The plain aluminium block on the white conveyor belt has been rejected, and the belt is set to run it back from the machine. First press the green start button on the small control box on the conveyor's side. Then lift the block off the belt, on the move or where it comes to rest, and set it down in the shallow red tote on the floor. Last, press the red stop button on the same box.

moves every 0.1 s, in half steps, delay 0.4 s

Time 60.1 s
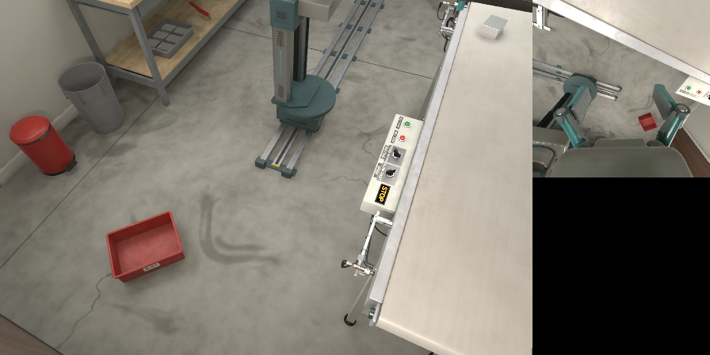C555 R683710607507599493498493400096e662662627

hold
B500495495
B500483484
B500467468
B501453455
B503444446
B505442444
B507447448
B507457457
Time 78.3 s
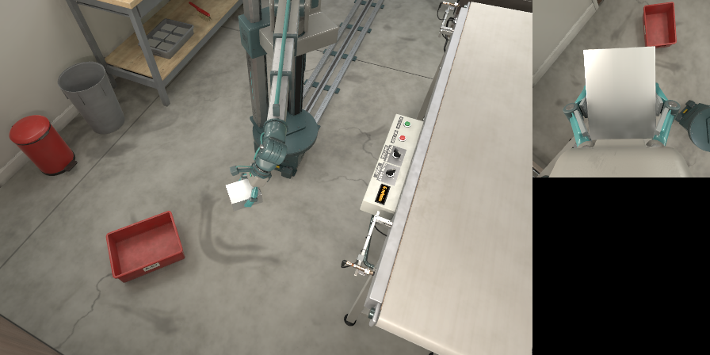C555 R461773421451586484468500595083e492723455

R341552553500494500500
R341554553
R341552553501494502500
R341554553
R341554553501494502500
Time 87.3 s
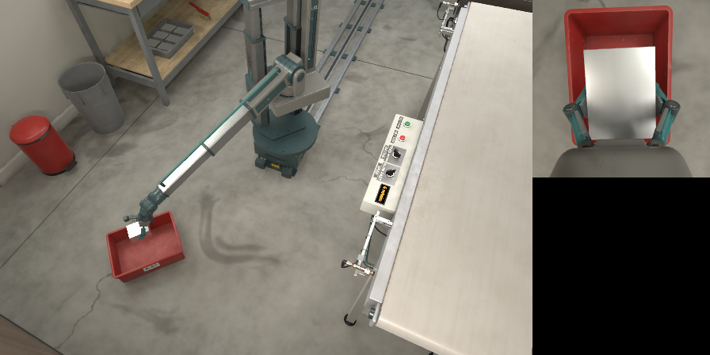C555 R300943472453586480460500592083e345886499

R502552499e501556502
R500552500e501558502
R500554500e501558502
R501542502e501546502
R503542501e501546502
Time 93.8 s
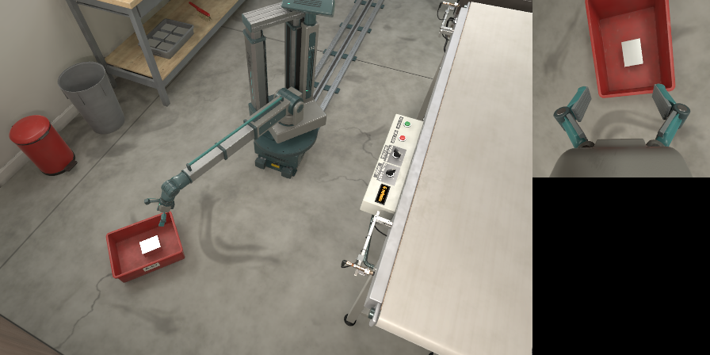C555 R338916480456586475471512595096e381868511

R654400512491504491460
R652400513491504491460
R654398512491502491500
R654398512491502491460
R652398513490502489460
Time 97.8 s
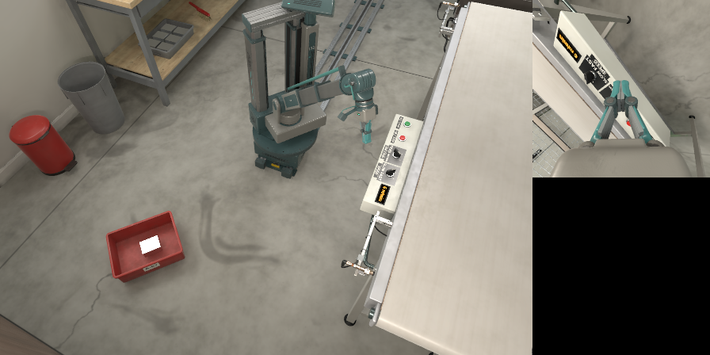C555 R581765475516589457465546581000e568731516

R589560546499484498500
R551560527
R521544512
R508528504
hold
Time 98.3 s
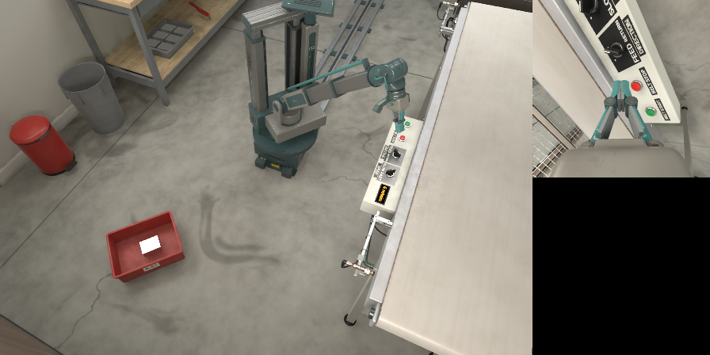C555 R616763486524589461452546575000e593730523

hold
hold
hold
R500512500
R498524501
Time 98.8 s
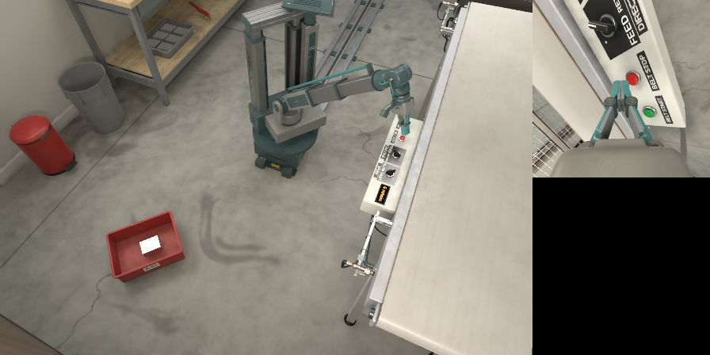C555 R623771489527588462449547572000e597738526

R498534501
R498536501
R498530501
R500526500
R500520500
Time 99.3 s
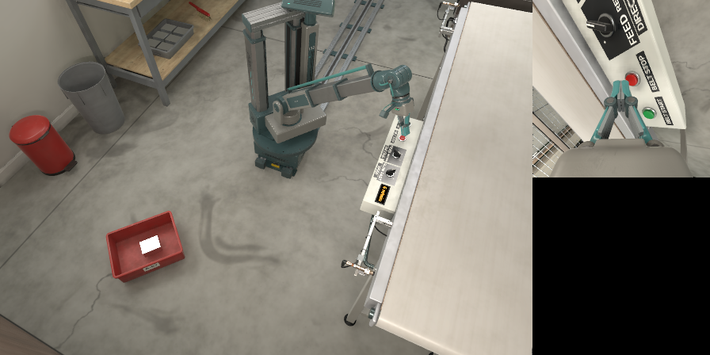C555 R623773489527588462449547573000e597739526

R500516500
hold
R500508500
R500492500
R500470500503500501540
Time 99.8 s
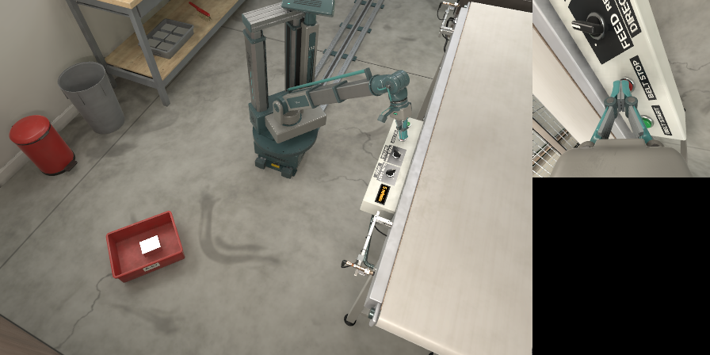C555 R623778489527588461449547572000e597745527

R500436500503500501540
R500408500501500502540
R500390500500500500540
R500388500500500500540
R500404500500500500540
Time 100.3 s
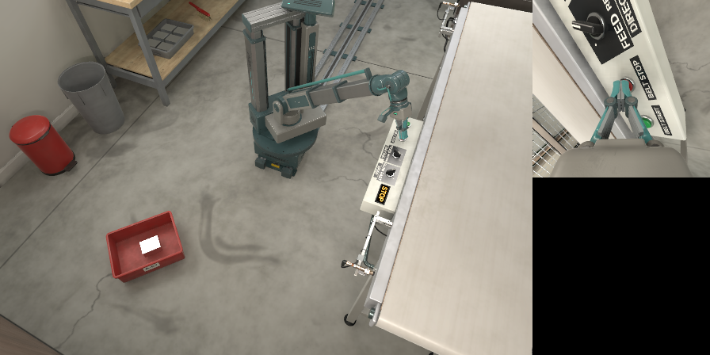C555 R623778489527588461449547572000e597744527

R500424500500500500540
R500456500500500500540
R500478500500500500527
hold
R500498500
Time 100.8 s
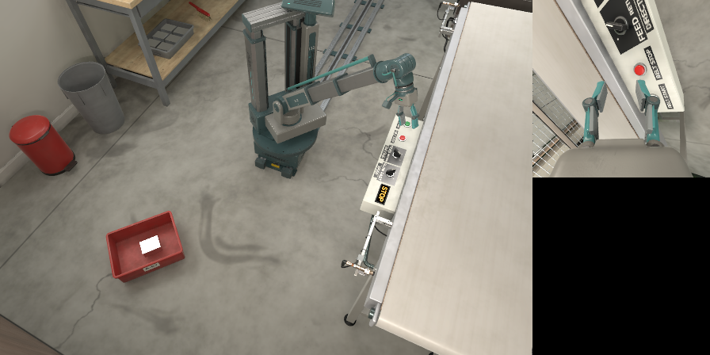C555 R623758489526589462449546573055e597725526

hold
hold
hold
hold
hold
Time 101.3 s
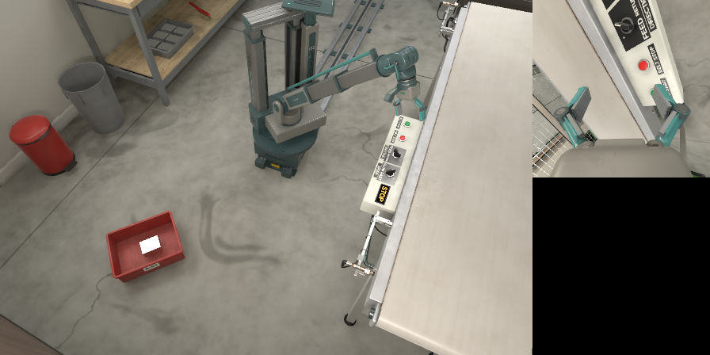C555 R623752489526589462449546573096e598720525

hold
hold
hold
hold
hold
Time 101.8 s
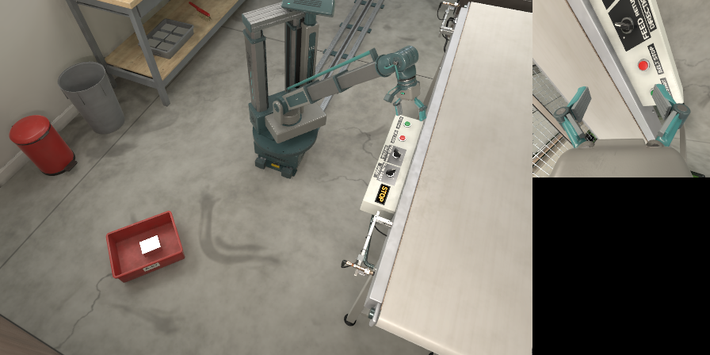C555 R623752489526589462449546573096e598720525

hold
hold
hold
hold
hold
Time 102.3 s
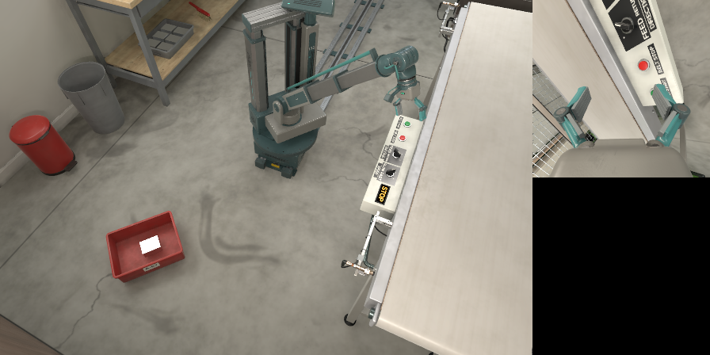C555 R623752489526589462449546573096e598720525

done
